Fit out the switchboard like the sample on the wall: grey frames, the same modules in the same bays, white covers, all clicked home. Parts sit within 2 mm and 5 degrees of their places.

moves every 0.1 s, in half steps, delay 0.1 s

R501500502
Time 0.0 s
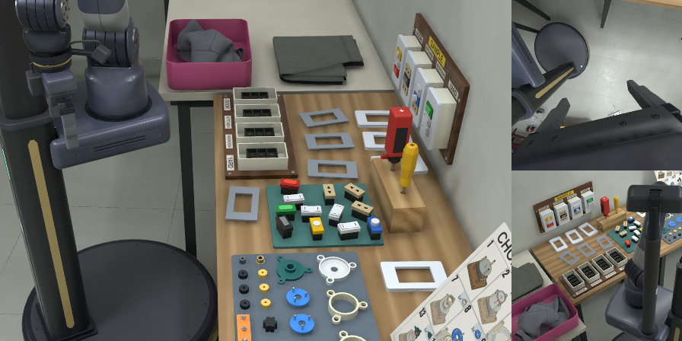C535 R414661509500600499546499411110e417574589

B499496500
B497485500
B493472500
B490459500
B488450500
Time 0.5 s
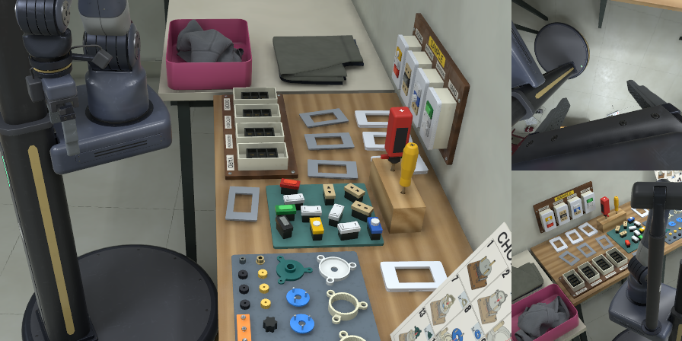C535 R416661501500600499546499411110e419574583

B487443500
B487444500
B488447500
B489452500
B491461500
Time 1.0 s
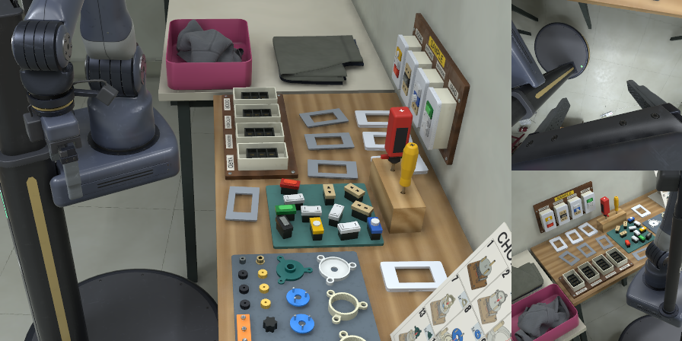C535 R423661470500600499546499411110e426574553

B494474500
B497488500
hold
hold
hold
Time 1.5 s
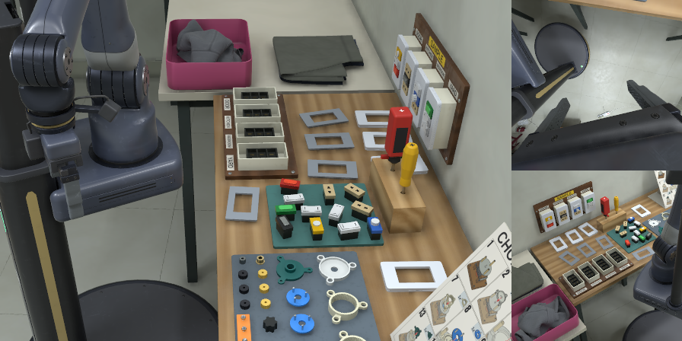C535 R426661461500600499546499411110e429574541

hold
hold
hold
R514500517500494500471
R530500537502488499500
R553498565503478500500
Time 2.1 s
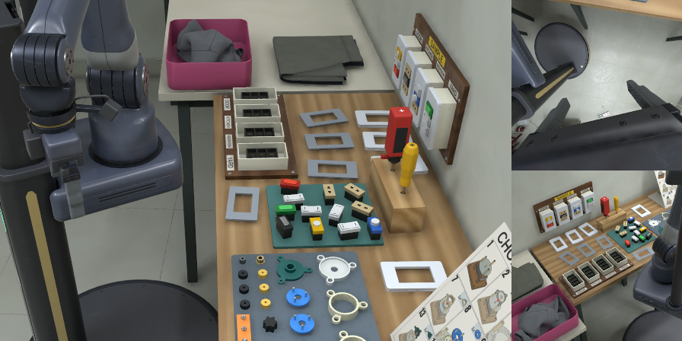C535 R426661461500600499546499411110e429574542

R569500586500470500500
R577506599500468500500
R580516603500466500500
R583542603500464500500
R582566601502466499500
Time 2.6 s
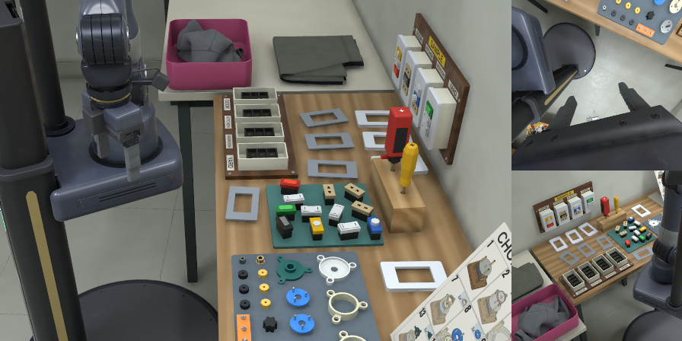C535 R445663485499600500569500428081e430571561

R582580601502466499500
R582586601502464499500
R582590601502464499500
R583592603502464499500
R583590603502466499500
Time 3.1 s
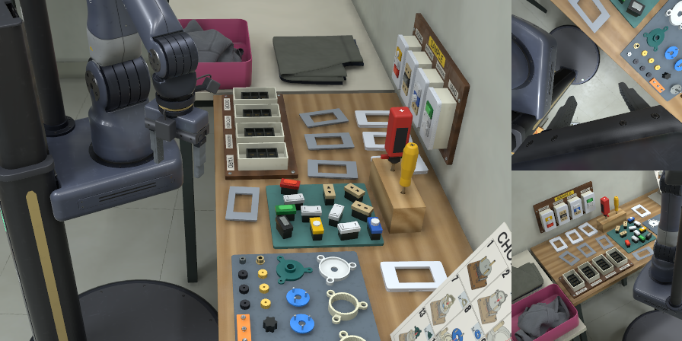C535 R468684513499600500589501455081e429571564

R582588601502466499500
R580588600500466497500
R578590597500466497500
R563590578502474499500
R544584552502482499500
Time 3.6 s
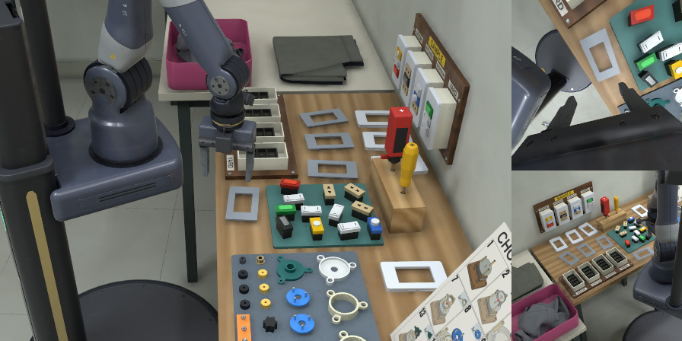C535 R490709540499600499599501486081e454575554

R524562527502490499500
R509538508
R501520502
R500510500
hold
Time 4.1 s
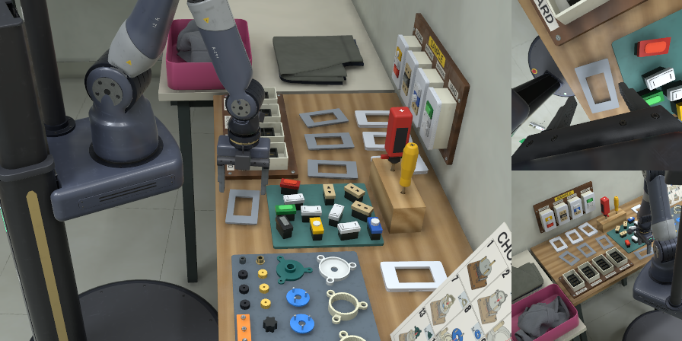C535 R496724548499600500600501495081e474584553

hold
hold
R500502484499502498500
R502508470
R502516465500504500500
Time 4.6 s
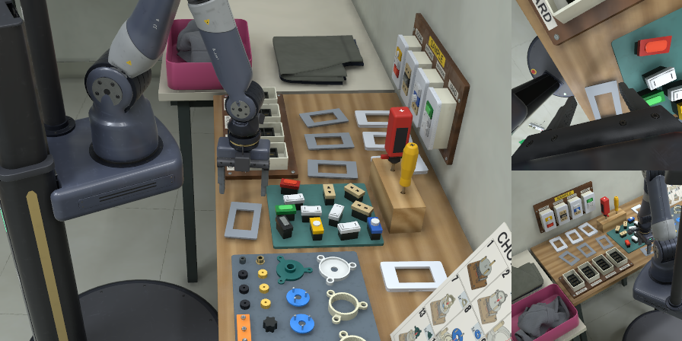C535 R496724547500600500600500494081e475584552

R504522466
R501530479500502500500
R499534493
R500526500
R500514500500500500478
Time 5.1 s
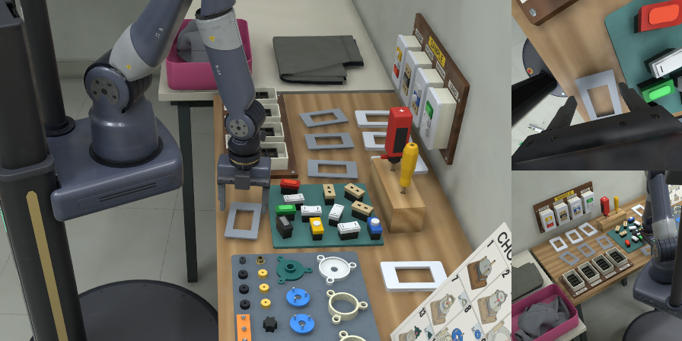C535 R497730539500600500600500492081e482590545

R500504500
hold
hold
R500496503500502500500
R502476512500512500500
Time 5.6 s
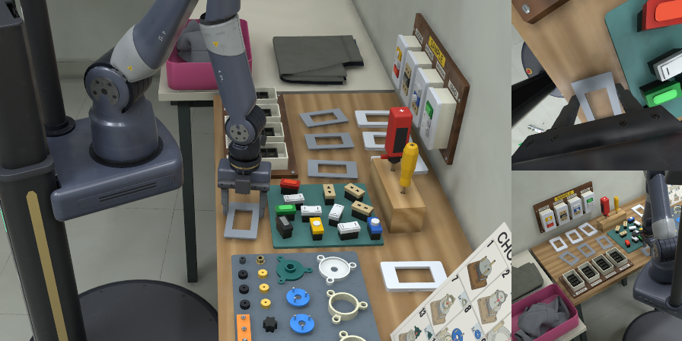C535 R497733540500600500600500492069e484591544

R506454526499528498500
R512434547500548500500
R516424564500566500500
R519446575500576500500
R520476579500582500500
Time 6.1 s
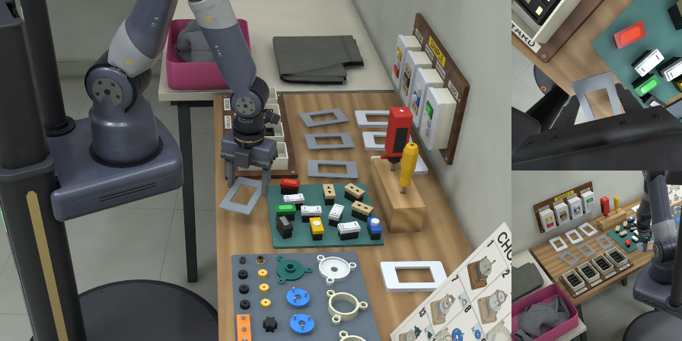C535 R499720549500600500591499458069e471582555

R522494575501580502500
R521498578500582500500
R519502575500580500500
R518502570500576500500
R517500556502560499500
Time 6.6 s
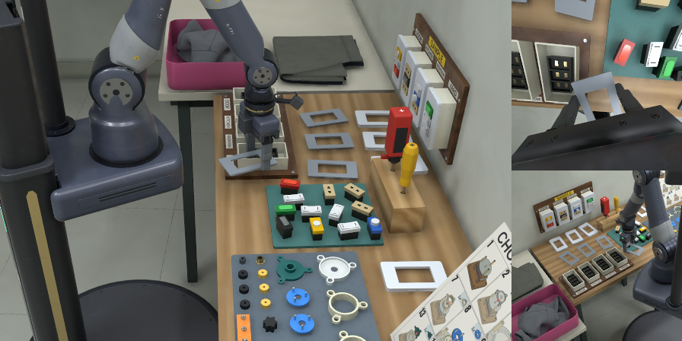C535 R505717571500600499537499407069e470581568

R510500538502542499500
R505506519500522500500
R502510506
R500510500
R499506498502500499500
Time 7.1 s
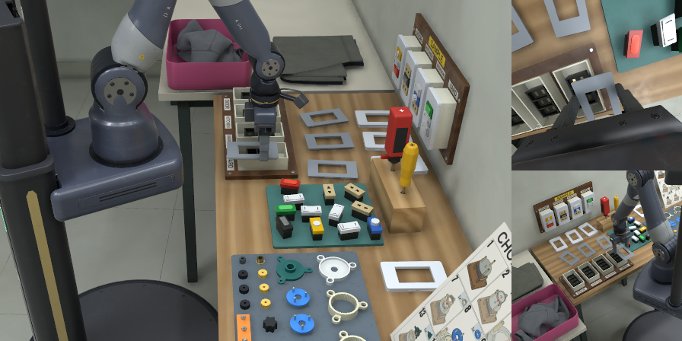C535 R508718580500600499504499400069e473583573

hold
hold
hold
R513500516
R524500532501498502500
R526502538
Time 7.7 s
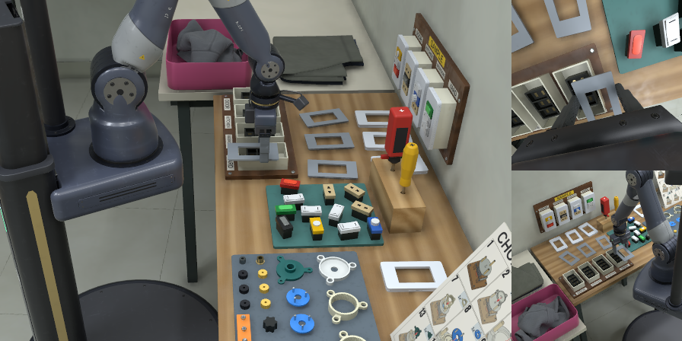C535 R509719581501600500503500400069e474583574

R523502535500498500500
R515500522500498500500
R506498508
hold
hold
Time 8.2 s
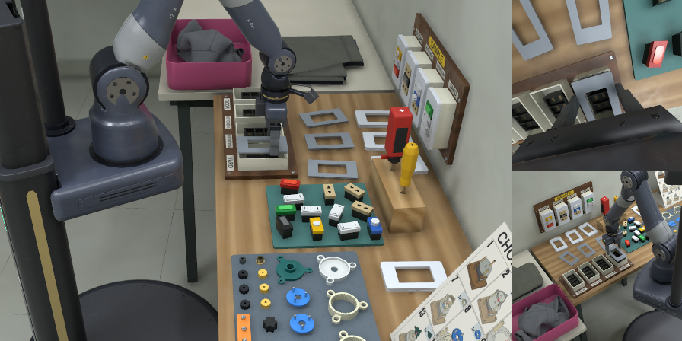C535 R514719589500600500505500400069e477586578

R499500498
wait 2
R499506498
R497512500
R497512500
R499510498
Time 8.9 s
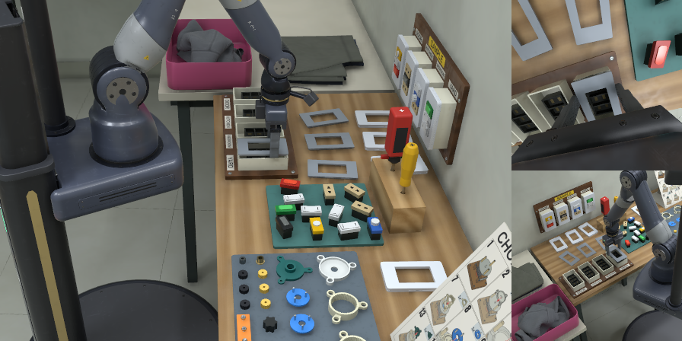C535 R514721589500600500505500400069e478586578

R499510498
R499510498
hold
R499504498
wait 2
R499502498500500500510
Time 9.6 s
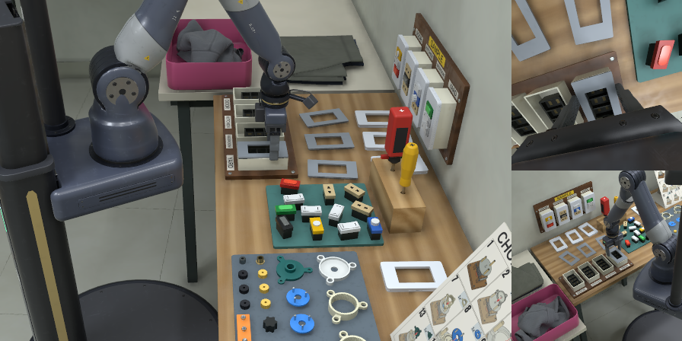C535 R514723589500600500505500400069e479587578

R499498498500500500508
R502484499
R507472499
R529478495500502500500
R557488490500504500500
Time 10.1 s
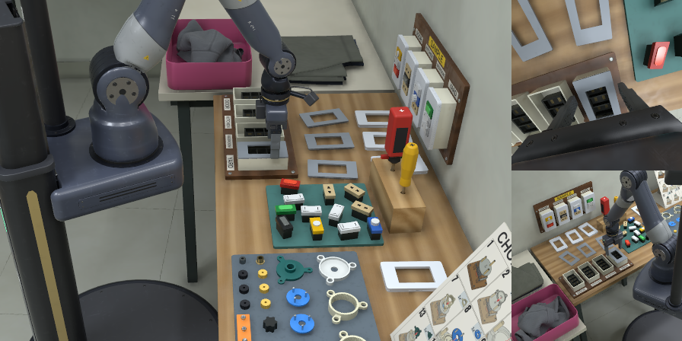C535 R514720588500600500505500400079e477586578

R585496488500508500500
R604500486500510500504
R613502484500510500500
R604506486500510500500
R578524489500508500500
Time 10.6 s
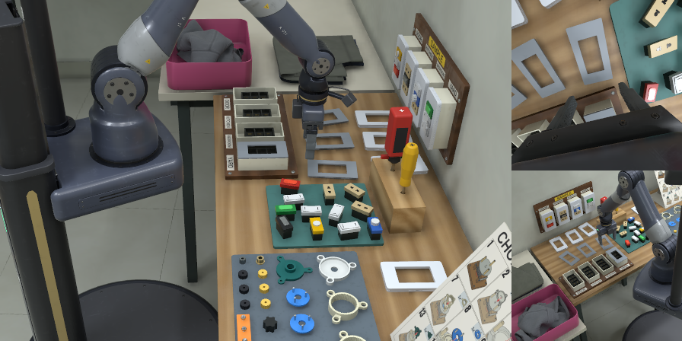C535 R538719585500600500498500400081e488593575

R551540493
R522538495499502498500
R504526499
R498514501
R499506498
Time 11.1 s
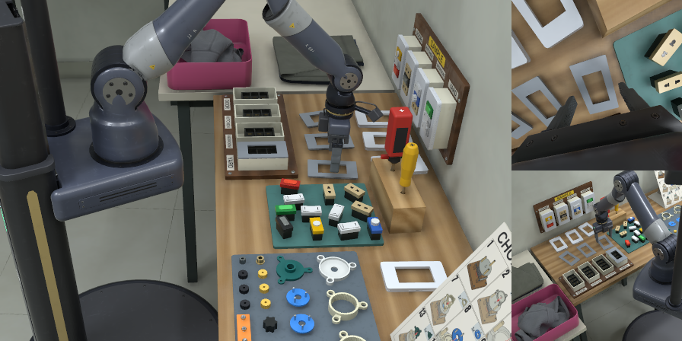C535 R551727583499600500494500400081e498603575

hold
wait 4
R497498500
hold
R497498500
hold
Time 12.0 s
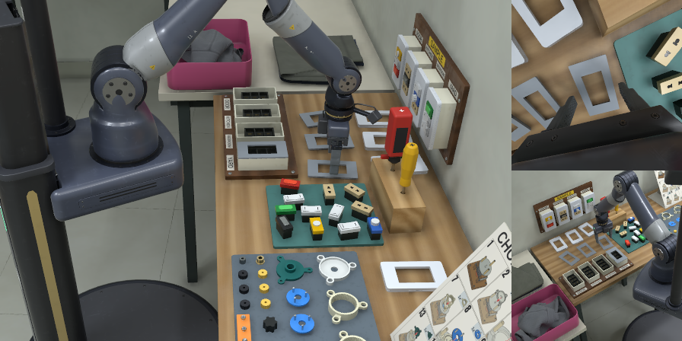C535 R550728583500600500494500400081e498603575

hold
R500514500
R500530500
R500526500
R499512498502500499478
R499504498
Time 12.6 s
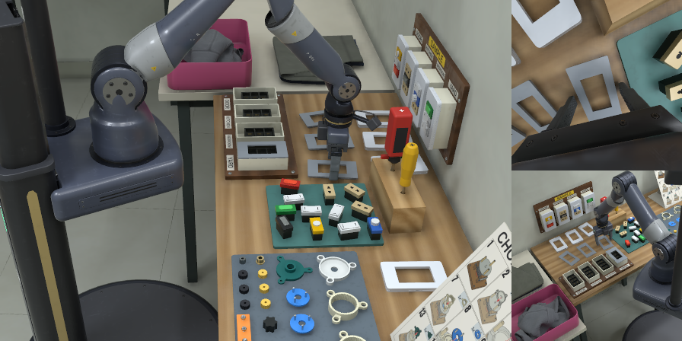C535 R551732583500600500494500400080e500606575

hold
hold
R497496500
R497478500
R493456503
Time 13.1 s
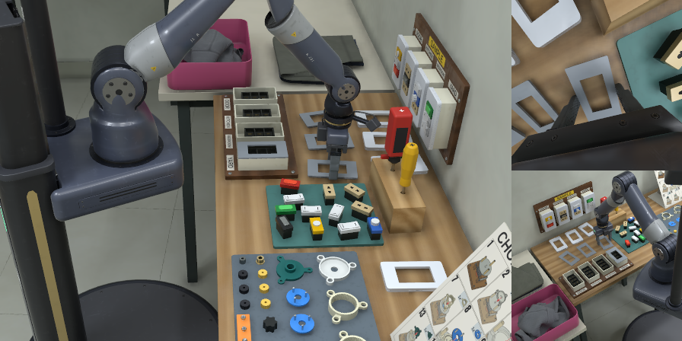C535 R550732583500600500494500400069e500606575

R474434516500498500500
R450426530500496500500
R424446546500494500500
R404474559498492501500
R396492566500492503500
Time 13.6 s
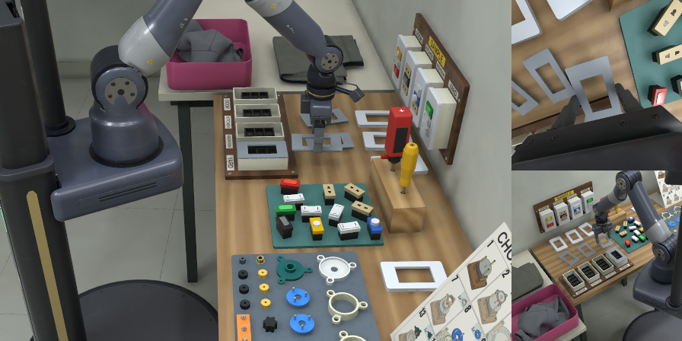C535 R538717592501600500498500400069e488594578

R395498564501492502500
R398498562500492500500
R402498561500494500500
R427500546501496502500
R451500529501496502500
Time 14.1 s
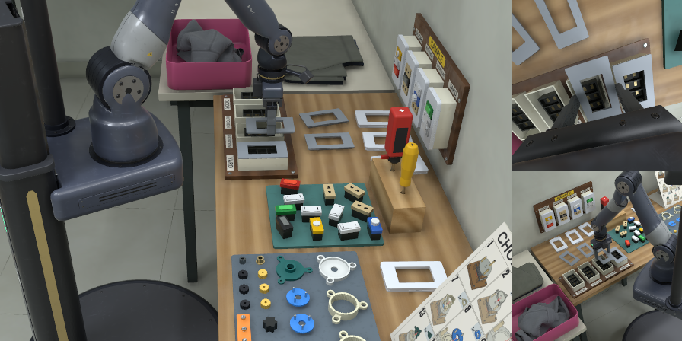C535 R512717608501600499504499400069e473586587

R476504514
R493510503
R499510498
R500506497
hold
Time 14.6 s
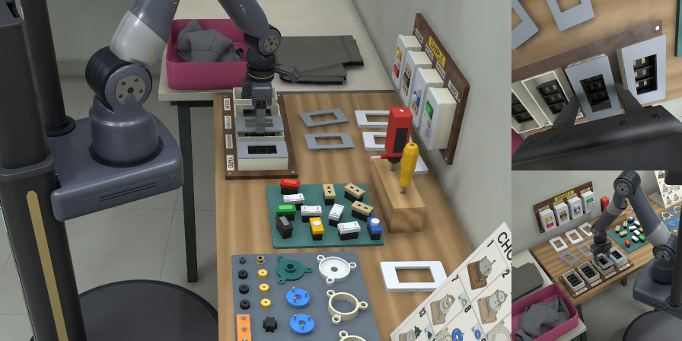C535 R506719612500600500506500400069e471586590

hold
R500498500
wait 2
R500502500
R501506502
R501510502
R500512500
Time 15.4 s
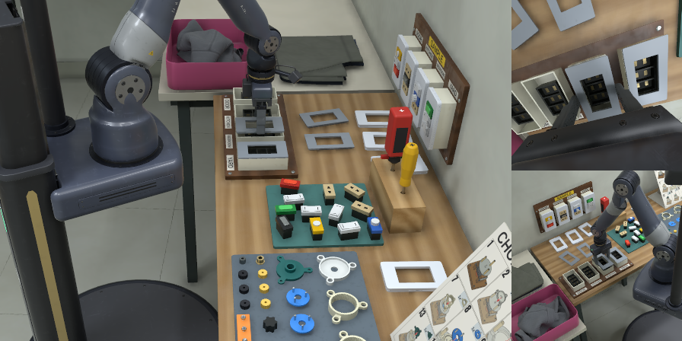C535 R506719613500600500506500400069e472587591

R499512498
R499510498
R499506498
hold
hold
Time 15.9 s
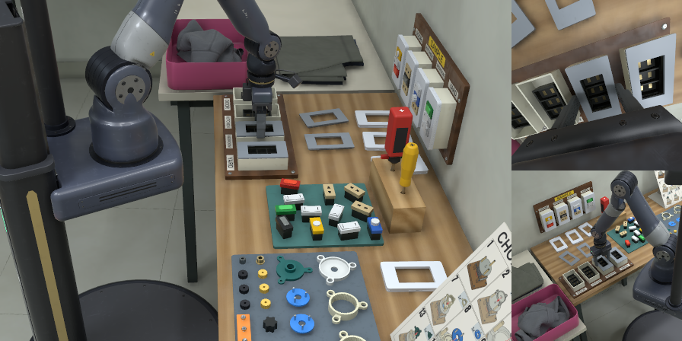C535 R506722613500600500506500400069e474588592

R500500497500500500510
R500500497500500500508
hold
R500498500
R500496500
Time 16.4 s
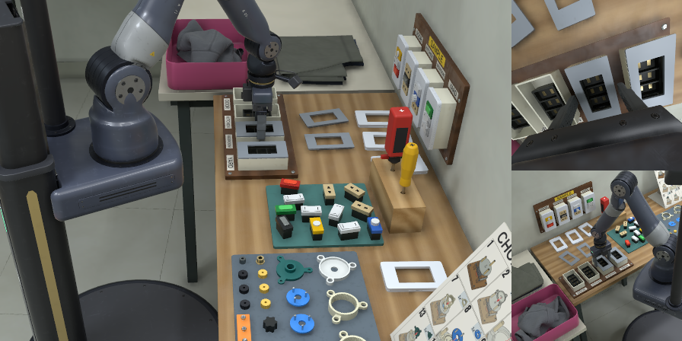C535 R506723613500600500506500400077e474588592

R502482499
R510470500
R541476503502498499500
R573490505500498500504
R602500505500498500500
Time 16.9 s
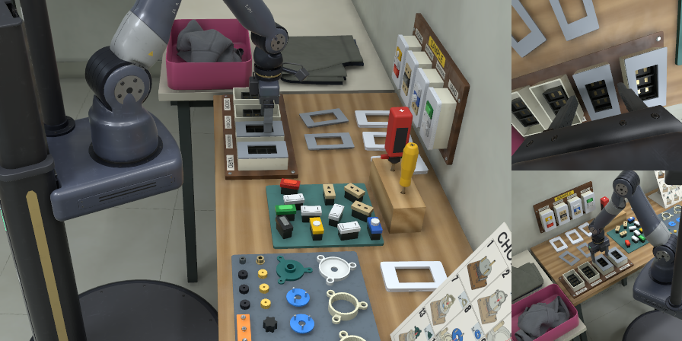C535 R512718613500600500507500400077e473587590

R622500507
R629500507500498500500
R622504507500496500500
R600522507
R565538504
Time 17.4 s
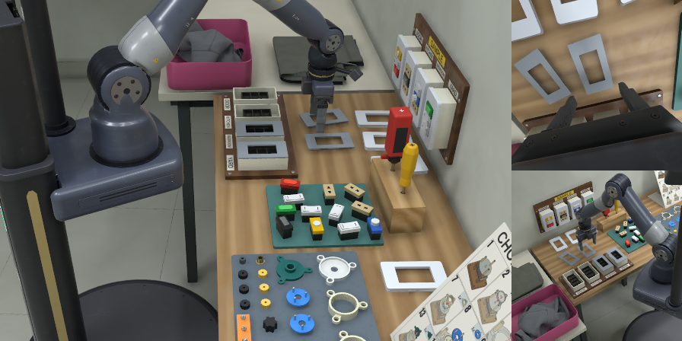C535 R545719615500600500509500400081e489599591

R532540502
R510532500
R500518500
R497506500
R497502500
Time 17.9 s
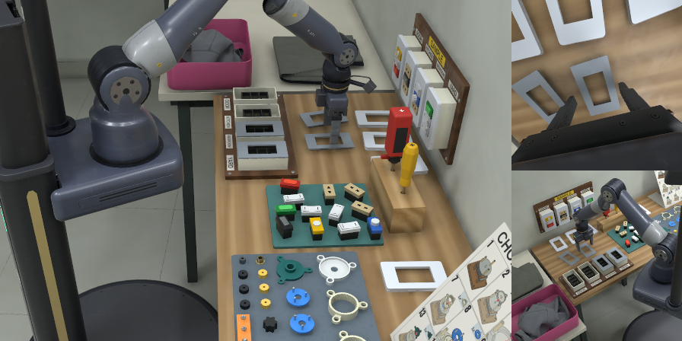C535 R552727616500600500509500400081e497608593

R499500498
hold
hold
R497514497
R497530497
R499526496
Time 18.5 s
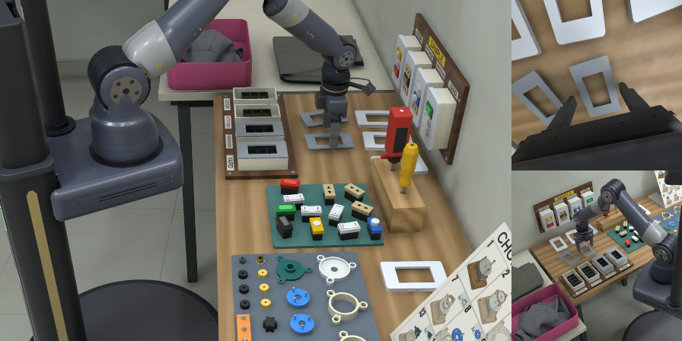C535 R552729616500600500509500400081e498609593

R500512497502500499478
hold
R497500500500500500500
hold
R496494501
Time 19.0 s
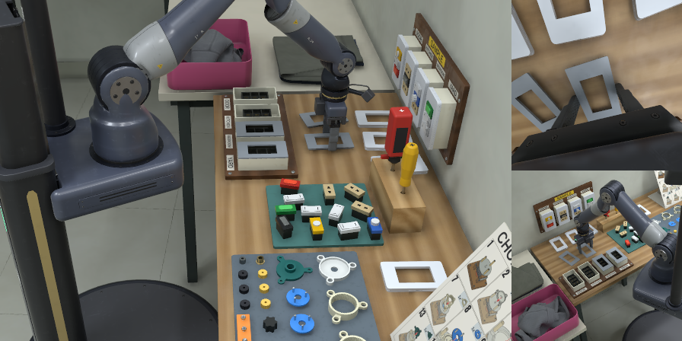C535 R552733615500600500509500400069e499611593

R481476505
R461452516
R430424531500502500500
R403410542
R388428546
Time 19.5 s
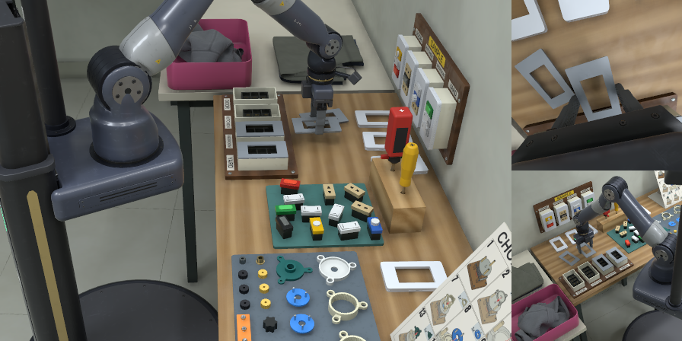C535 R540720621501600500508500400069e491602594

R385454549498502501500
R384478550
R391496547501502502500
R415510535501502502500
R443520525
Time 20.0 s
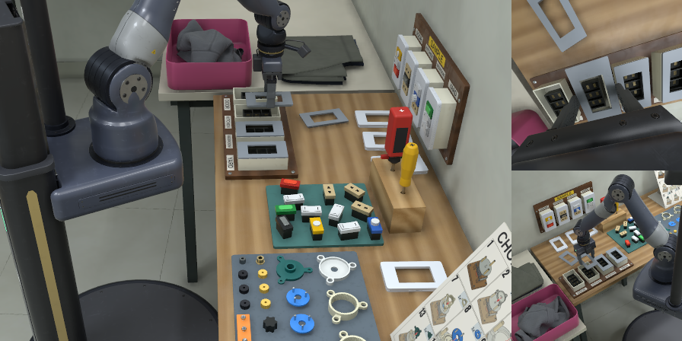C535 R510712634501600500507500400069e471589598

R472526513
R490526503
R499518498
R499508498
hold
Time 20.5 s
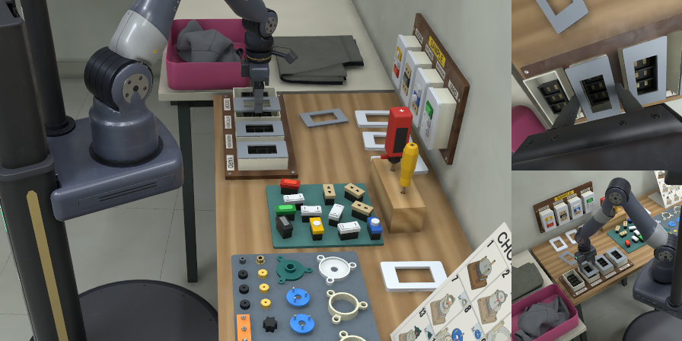C535 R505718637500600500507500400069e470591603

hold
R500506497
R502512496500502500500
R500512497
R502510499
R499510498
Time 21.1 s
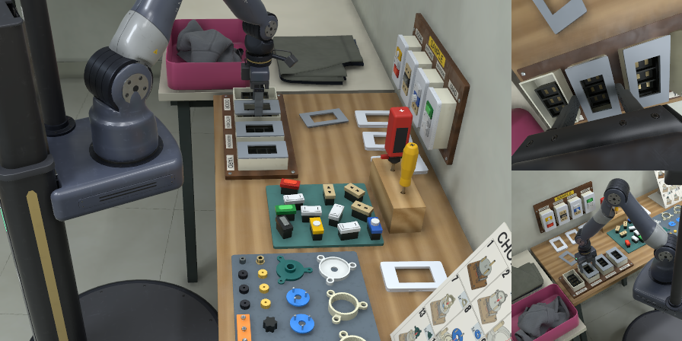C535 R505721637500600500506500400069e471592604

R499510498
hold
hold
R500500497500500500510
R500496497500500500508
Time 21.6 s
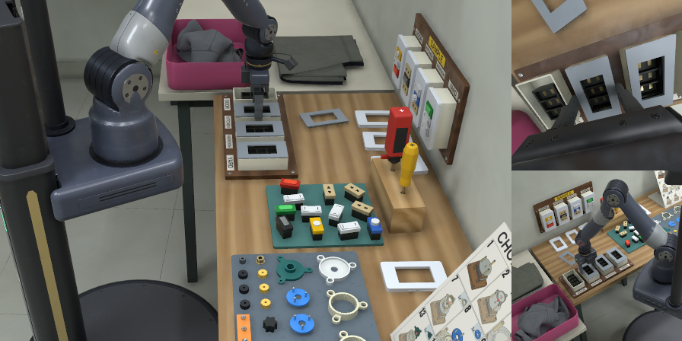C535 R505723637500600500506500400069e472593605

R502482499
R511468501500498500500
R541476506500494500500
R574490512500490500504
R602498518500486500500
